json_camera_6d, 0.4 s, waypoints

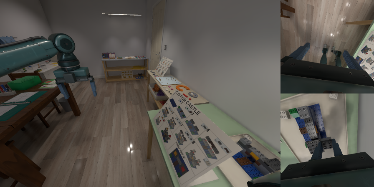R 650 263 409, 1 86 51, 99 -8 13, 30. L -274 5 433, 0 86 51, 98 -9 16, 110. Base. Camera 569, 0 -86 -51
{"right": {"position": [0.650, 0.263, 0.409], "rotation": [-0.156, -0.505, 0.849, 0.988, -0.085, 0.131], "gripper": 0.030}, "left": {"position": [-0.274, 0.005, 0.433], "rotation": [-0.186, -0.499, 0.847, 0.983, -0.094, 0.160], "gripper": 0.110}, "base": [0.000, 0.000, 0.000]}

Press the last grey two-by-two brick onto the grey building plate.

{"right": {"position": [0.592, 0.261, 0.440], "rotation": [-0.129, -0.506, 0.853, 0.992, -0.066, 0.111], "gripper": 0.001}, "left": {"position": [-0.274, 0.006, 0.434], "rotation": [-0.186, -0.498, 0.847, 0.983, -0.094, 0.160], "gripper": 0.110}, "base": [0.000, 0.000, 0.000]}
